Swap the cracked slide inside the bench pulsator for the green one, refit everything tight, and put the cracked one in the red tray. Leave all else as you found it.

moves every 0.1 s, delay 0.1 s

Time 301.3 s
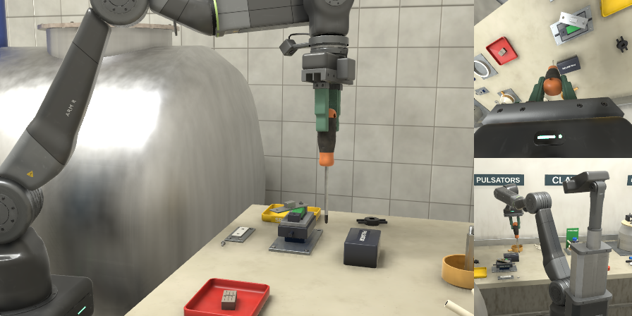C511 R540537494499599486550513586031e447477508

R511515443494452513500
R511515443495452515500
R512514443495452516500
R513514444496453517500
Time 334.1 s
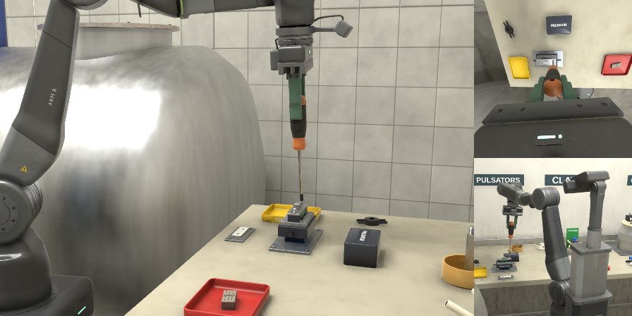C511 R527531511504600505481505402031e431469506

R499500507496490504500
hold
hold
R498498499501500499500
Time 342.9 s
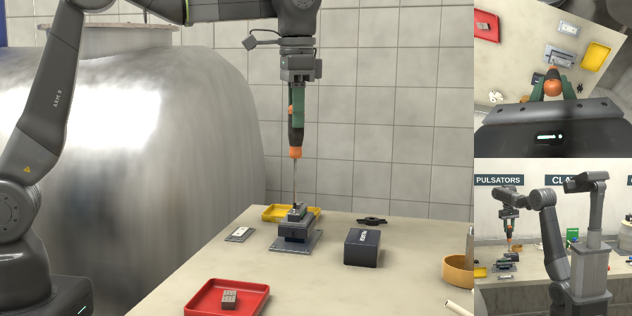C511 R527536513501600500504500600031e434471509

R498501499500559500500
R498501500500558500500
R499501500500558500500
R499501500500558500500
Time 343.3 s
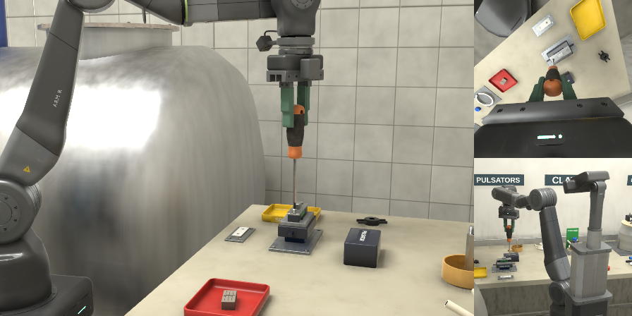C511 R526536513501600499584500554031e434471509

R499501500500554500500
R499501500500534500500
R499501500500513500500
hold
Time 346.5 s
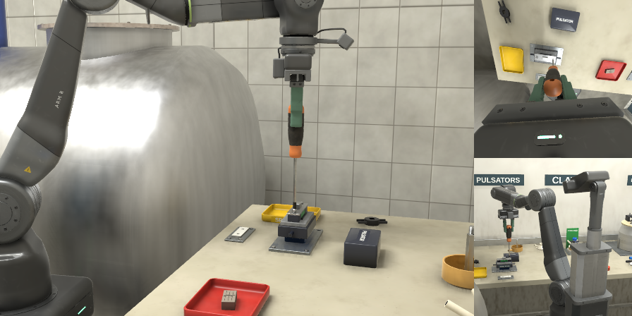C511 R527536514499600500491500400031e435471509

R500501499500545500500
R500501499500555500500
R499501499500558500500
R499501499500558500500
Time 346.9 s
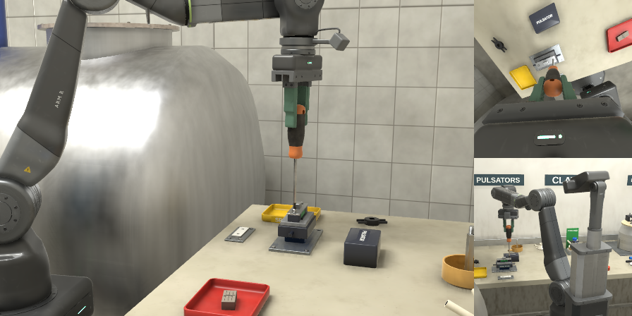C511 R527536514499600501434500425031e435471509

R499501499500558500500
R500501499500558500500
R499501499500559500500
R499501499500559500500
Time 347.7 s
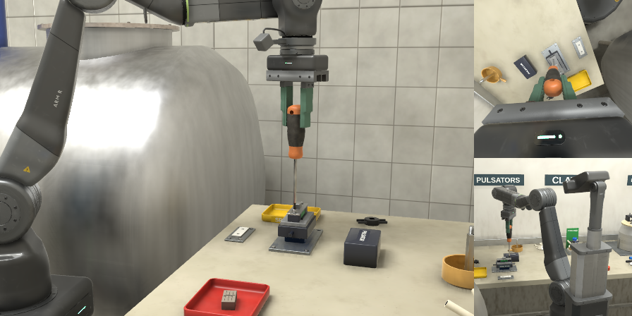C511 R527536513501600501435500576031e434471509

R499501499500558500500
R498501499500558500500
R498501499500558500500
R498501499500559500500
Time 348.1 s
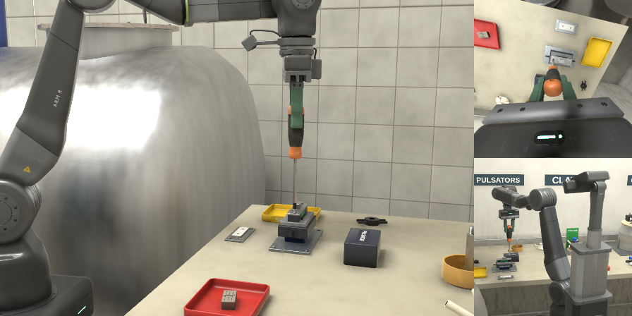C511 R527536513501600500525500597031e434471509

R498501500500559500500
R498501500499558500500
R499501500500558500500
R499501499500558500500
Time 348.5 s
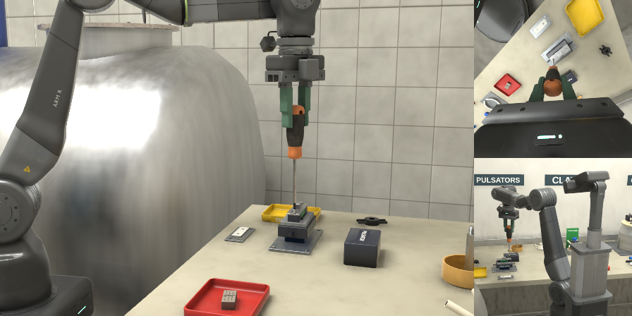C511 R526536513501600499585500553031e433471509

R499501500500554500500
R499501500500534500500
R499501500499513500500
hold
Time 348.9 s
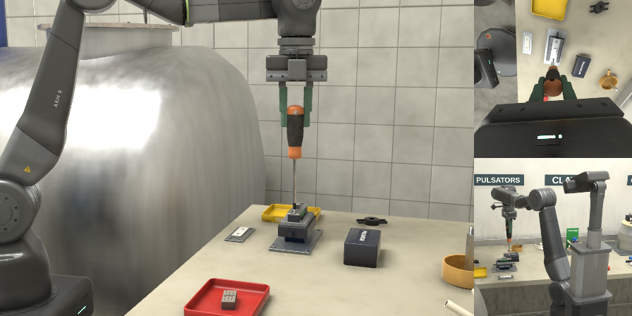C511 R526536513500600499600500494031e434471509

R499501499
hold
R499499499
R499496499500497500500
R499496499500477500500
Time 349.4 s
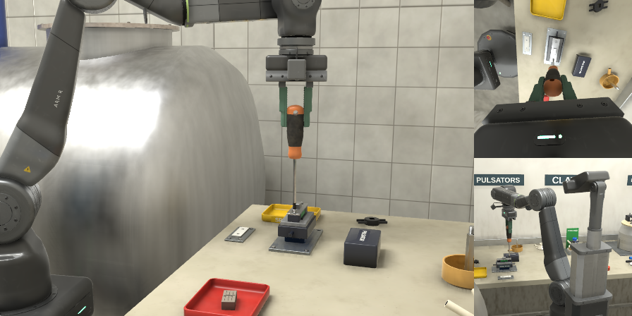C511 R526536514500600499600500494031e434471509

R499497499500455500500
R499498499500445500500
R499499499500443500500
R499499499500443500500
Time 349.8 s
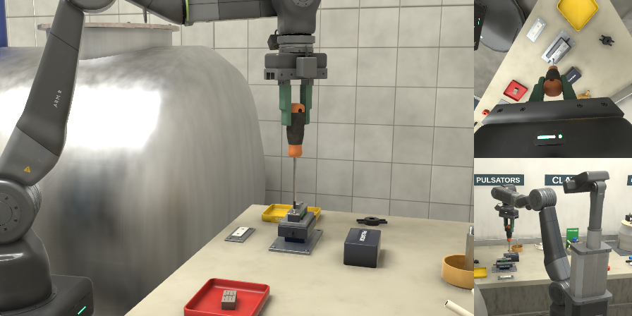C511 R526535513501600499582500557031e434471509

R500499499499443500500
R500499499499443500500
R499499500500443500500
R499499500500443500500
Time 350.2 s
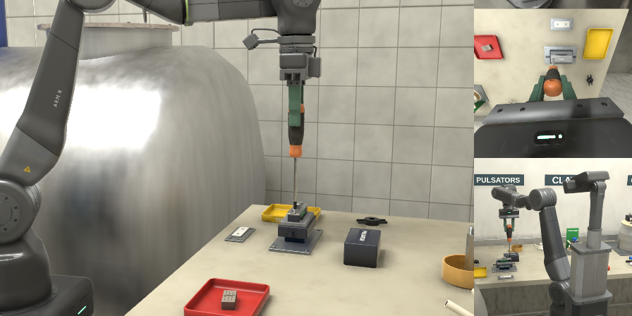C511 R527535513501600500501500600031e433471509

R499499500500443500500
R499499500500443501500
R499499500500443500500
R500499500500443500500
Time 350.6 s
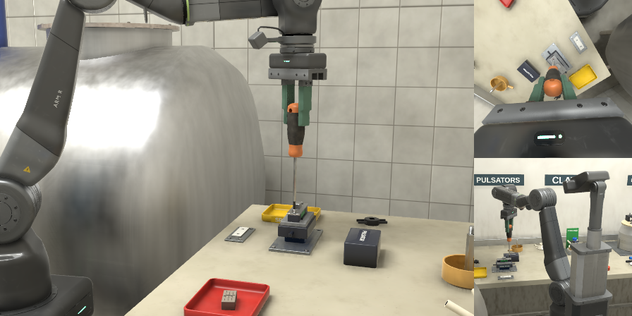C511 R527535513500600501432500574031e434471509

R499499500499443500500
R499499500500443500500
R498499500500443500500
R498499500500443500500
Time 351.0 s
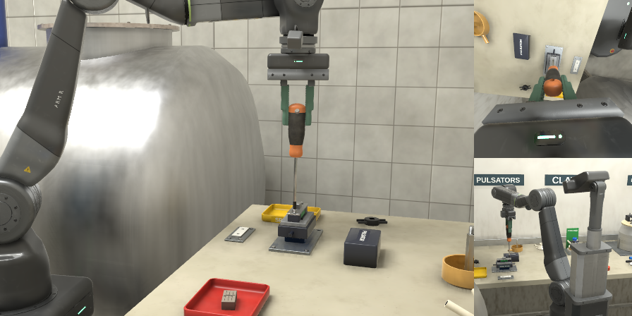C511 R527535513500600501400500497031e435471509

R498499500500443500500
R499498500500443500500
R498498500500443500500
R498499500500443500500
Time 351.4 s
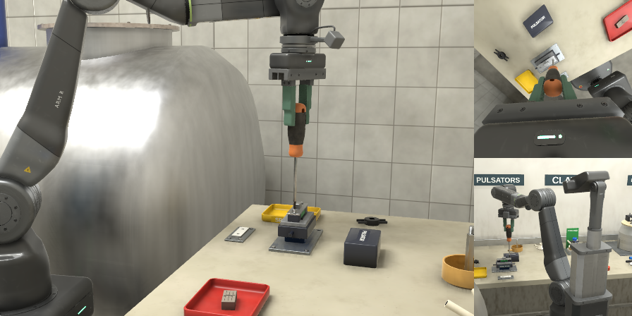C511 R527535514499600500437500423031e435471509

R498500500500447500500
R498502500500466500500
R498504500500492500500
R499503499500522500500
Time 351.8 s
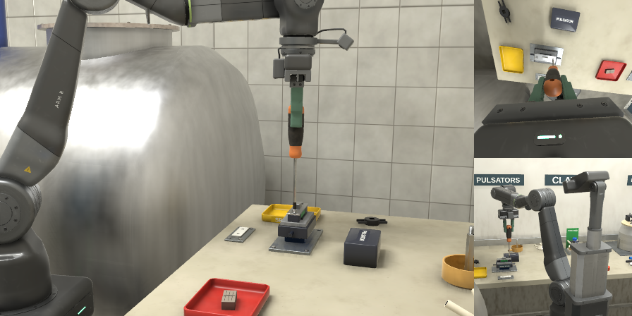C511 R527536514499600500493500400031e435471510

R500501499500545500500
R500502499500556500500
R500502499500558500500
R499502499500558500500
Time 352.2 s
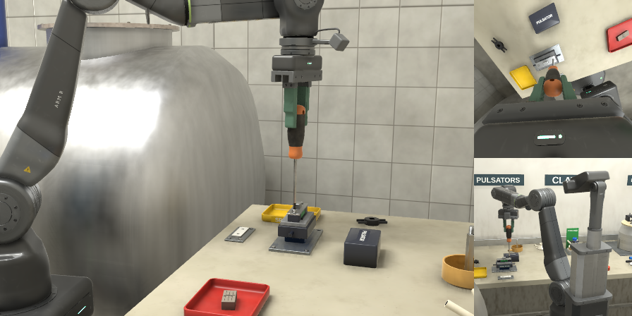C511 R527536514499600501434500425031e435471509

R500502499500558500500
R499502499500558500500
R500502499500558500500
R499502499500558500500
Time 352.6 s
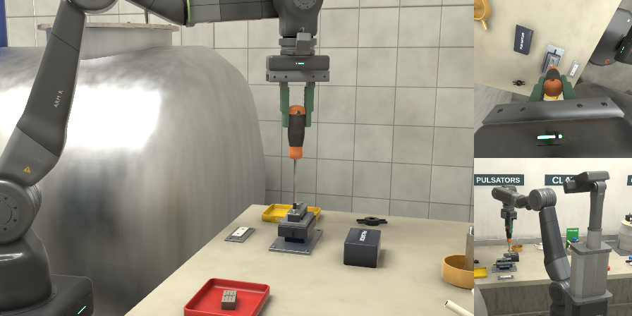C511 R527536513500600501400500500031e434471509

R499502499500559500500
R499502499500559500500
R499502499500558500500
R499502499500558500500
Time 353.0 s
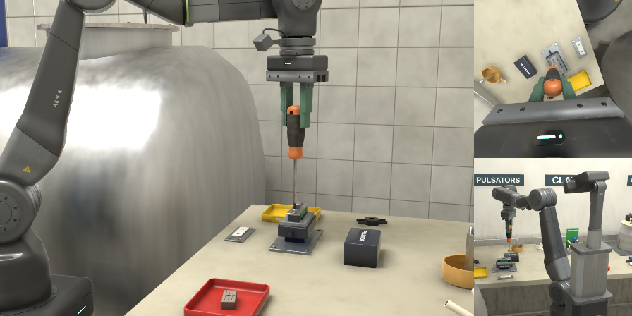C511 R527536513501600501435500576031e434471509

R499502499500558500500
R499502499500558500500
R498502499500558500500
R498502499500559500500
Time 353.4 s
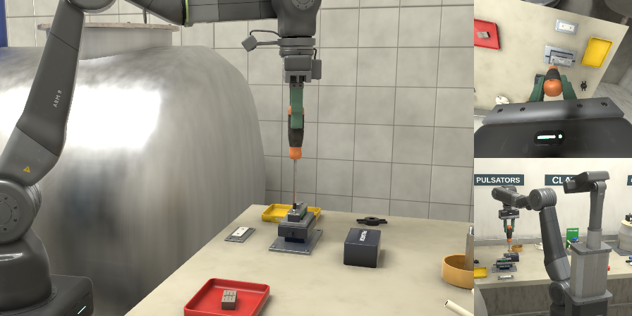C511 R527536513501600500515500599031e434471509

R498502499500559500500
R499502500500558500500
R499502500500558500500
R499502500500558500500
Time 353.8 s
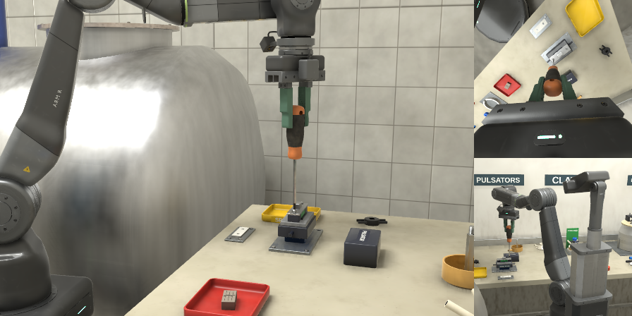C511 R526536513501600499584500554031e433471509

R499502500500554500500
R499502500500535500500
hold
hold
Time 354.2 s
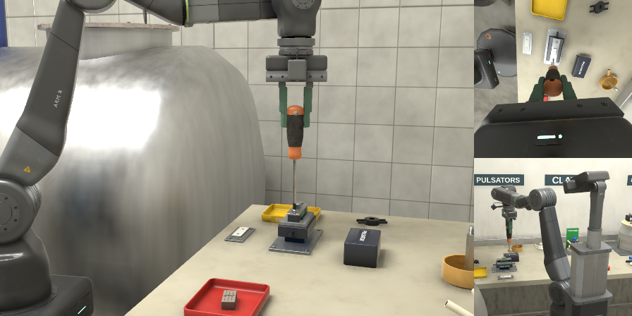C511 R526536513500600499600500495031e434471509

hold
R499499499
R499496499499497500500
R499496499499477500500
R499497499499455500500
R499498499500445500500
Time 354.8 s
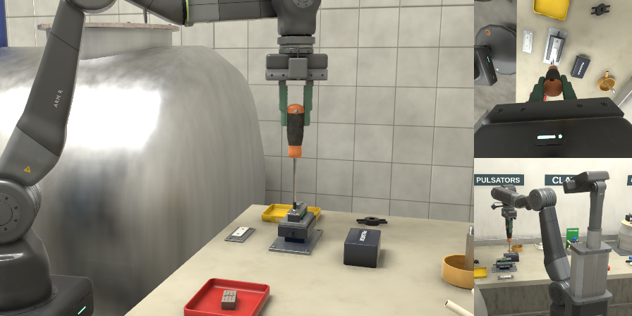C511 R526535513500600499598500518031e434471509

R499499499500444500500
R499499499500443501500
R500499500500443501500
R500499500500443500500
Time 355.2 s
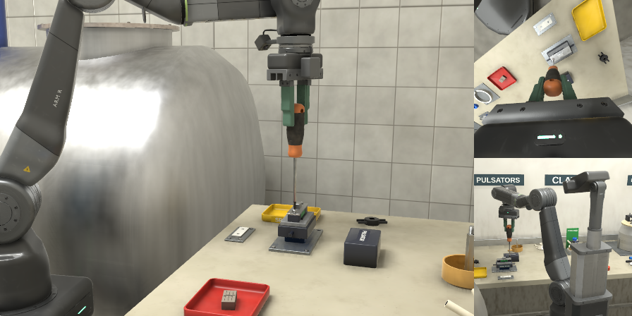C511 R526535513500600499551500586031e434471509

R499499499500443500500
R499499499500443500500
R500499500500443500500
R500499500500443500500
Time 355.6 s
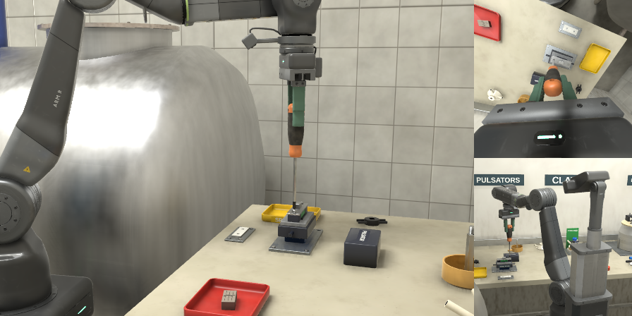C511 R527535513501600500469500595031e434471509

R499499500500443500500
R499499500500443500500
R499499500500443500500
R499499500500443500500
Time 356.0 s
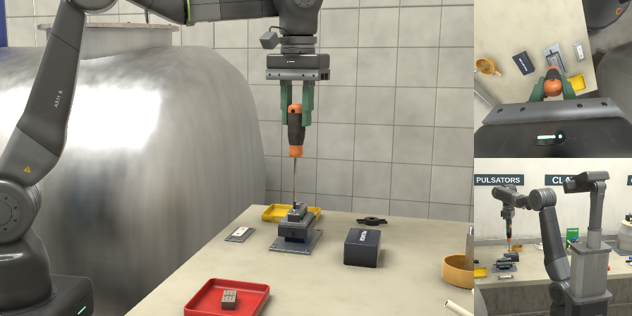C511 R527535513500600501413500548031e434471509

R498499500500443500500
R498499501500443500500
R498499501500445500500
R498499500500459499500
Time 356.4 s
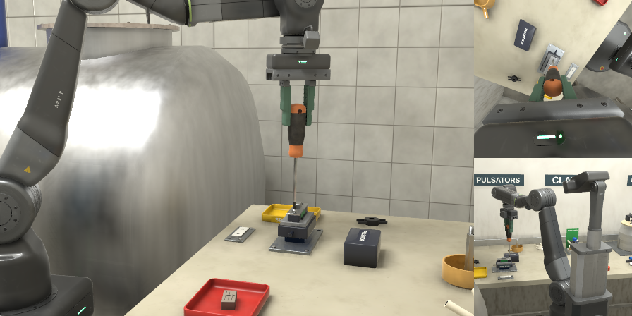C511 R527535514499600501410499456031e435471509

R498499500500473499500
R499498500500480500500
R499499500500481500500
R499499499500481500500
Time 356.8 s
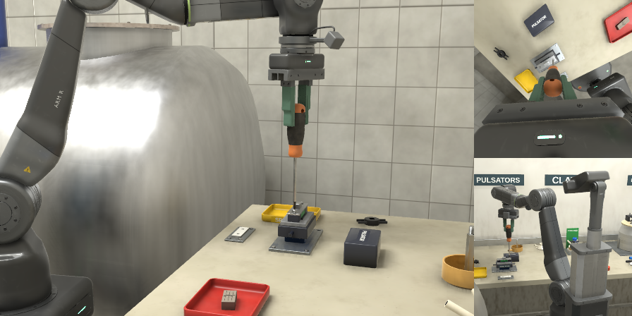C511 R527535514499600501436500423031e435471509

R498499499500479500500
R498499500500466500500
R498499500500455500500
R498501500500468500500
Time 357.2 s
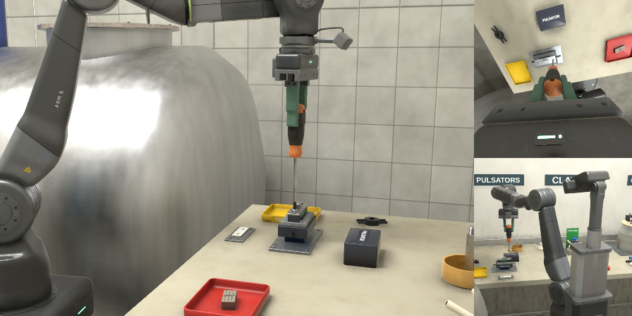C511 R527535514499600500474500403031e435471509

R499504500500492500500
R499503499500522500500
R499501499500545500500
R500502499500556500500
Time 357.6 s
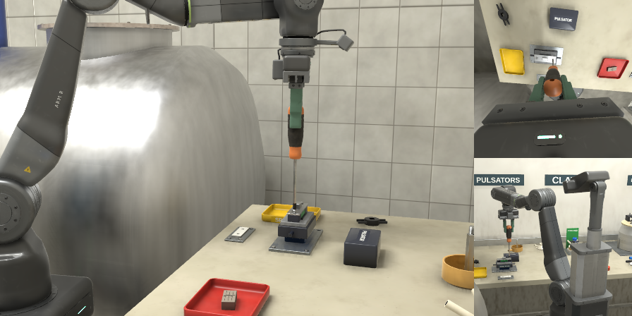C511 R527536514499600500480500402031e435471509

R500502499500558500500
R500502499500558500500
R499502499500558500500
R499502499500558500500
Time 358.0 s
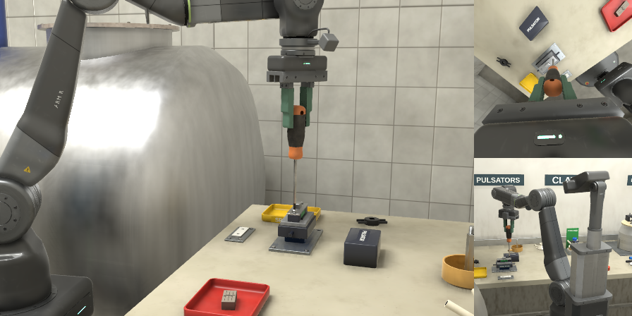C511 R527536514499600501414500449031e435471509

R500502499500558500500
R500502499500558500500
R499502499500559500500
R499502498500559500500
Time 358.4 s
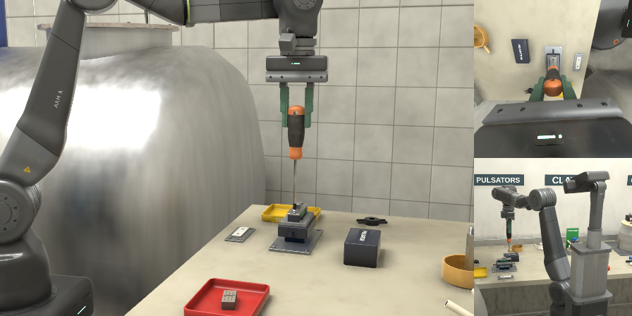C511 R527536513500600501405500532031e434471509

R499501499500558500500
R499502499500558500500
R498502499500558500500
R498502499500558500500
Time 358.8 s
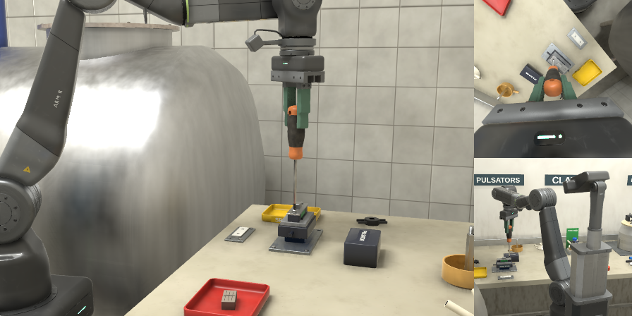C511 R527536513501600500472500596031e434471509

R498502499500558500500
R499502499500558500500
R499502499500558500500
R499502500500559500500
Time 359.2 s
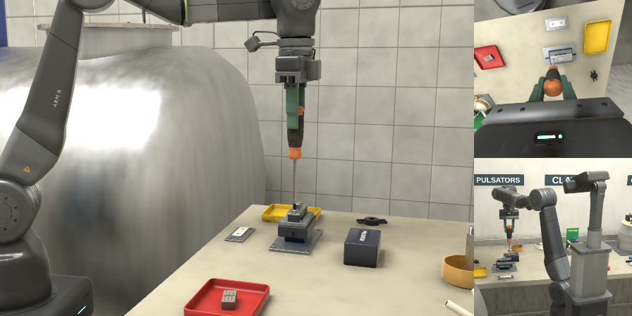C511 R526536513501600500545500589031e433471509

R498502500500559500500
R499502500500558500500
R499502500500554500500
R499501500500534500500
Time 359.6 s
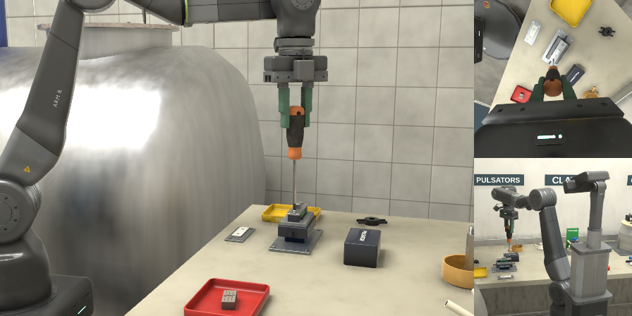C511 R526536513500600499597500524031e434471509

R499501500500513500500
hold
hold
R499499499
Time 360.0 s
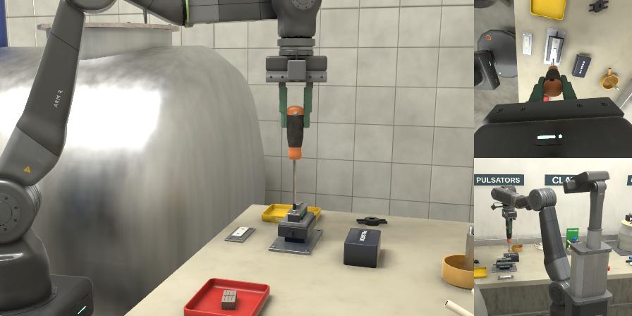C511 R526536513500600499600500494031e434471509

R499496499500497500500
R499496499499477500500
R499497499499455500500
R499498499500445500500
R499499499500443500500
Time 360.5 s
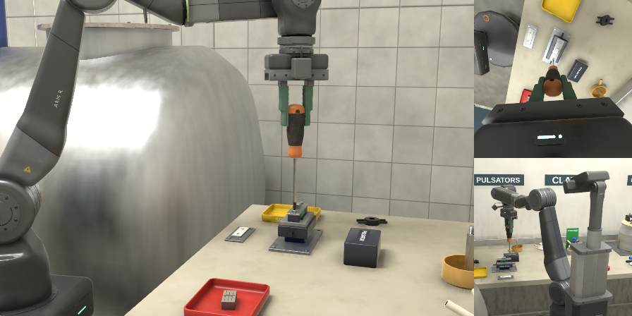C511 R526535513500600498596500528031e434471509

R499499499500443500500
R499499500500443500500
R500499500500443500500
R500499499499443500500
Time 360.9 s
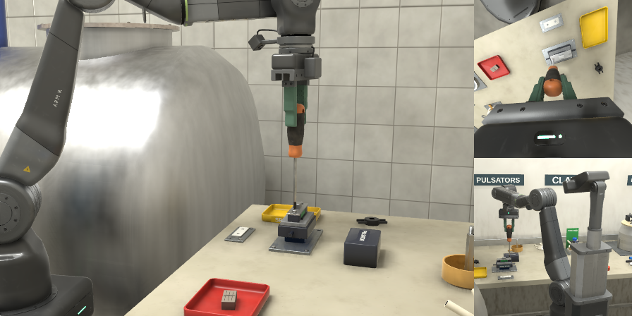C511 R527535513501600500542500591031e433471509

R499499499499443501500
R499499500500443501500
R499499500500443500500
R499499500500443500500
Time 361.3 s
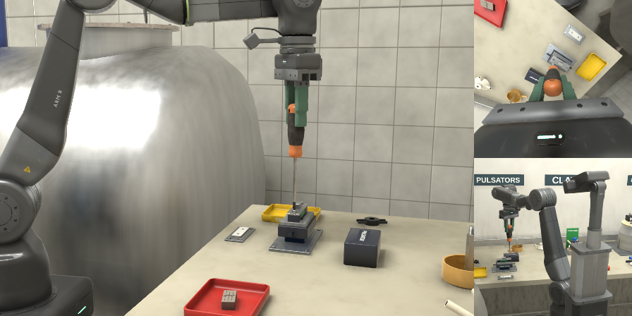C511 R527535513500600500459500591031e434471509

R499499500500443500500
R500499501500443500500
R499499500500443500500
R498499500500443500500
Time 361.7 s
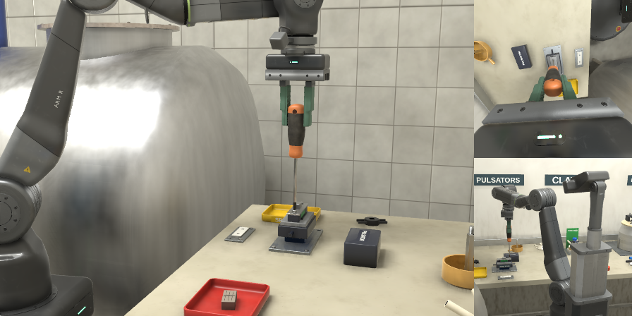C511 R527535513500600501404500529031e434471509

R498499500500443500500
R499499501500443500500
R498499500500443500500
R498499500500443500500
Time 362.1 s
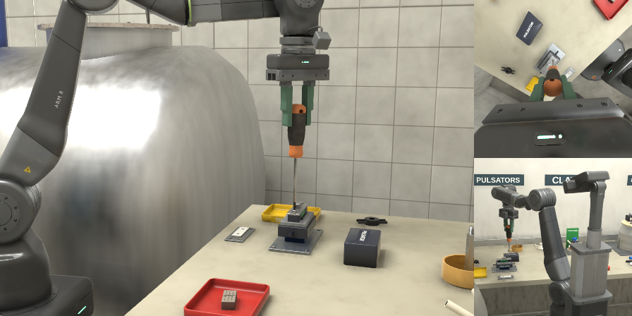C511 R527535514499600501422500438031e435471509

R498498500500443500500
R498499500500447500500
R498502500500467500500
R498504500500492500500
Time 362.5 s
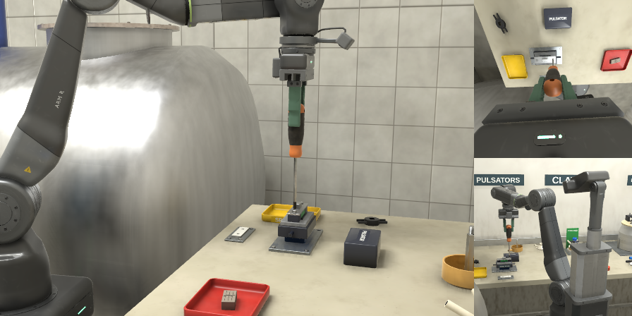C511 R527535514499600500483500401031e435471509

R499503499500522500500
R499501499500545500500
R500501499500555500500
R500502499500558500500
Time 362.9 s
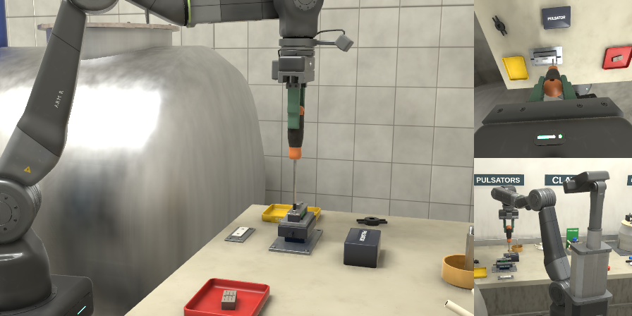C511 R527536514499600501451500413031e435471509

R500502499500558500500
R500502499500558500500
R499502499500558500500
R499501499500558500500
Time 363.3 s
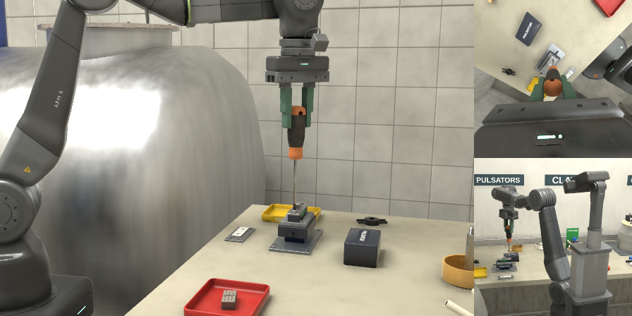C511 R527536514500600501405500469031e435471509

R499502499500558500500
R499502498500559500500
R499501498500559500500
R499501499500558500500
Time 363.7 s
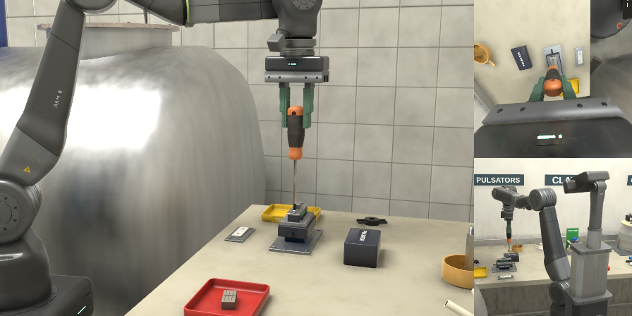C511 R527536513501600501414500552031e434471509

R499501499500558500500
R498501499500558500500
R498502499500558500500
R498502499500558500500
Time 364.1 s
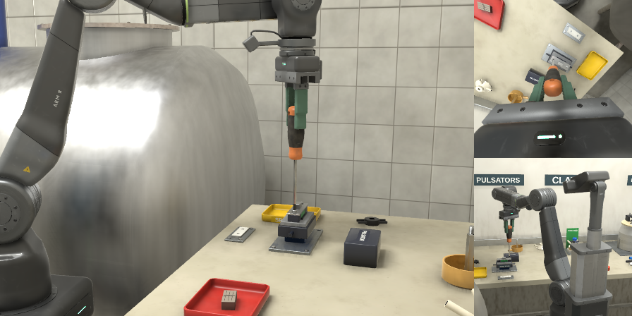C511 R527536513501600500483500598031e434471509

R499502499500558500500
R499502500500559500500
R499502500500559500500
R499502500500558500500
